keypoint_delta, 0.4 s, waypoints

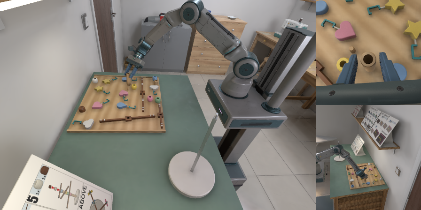R -148 514 900, -42 75 -51, -78 -1 63, 38. Base. Camera 597, 5 64 77, 100 -8 0

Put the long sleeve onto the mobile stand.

R500501500470501525529501477 B500500500
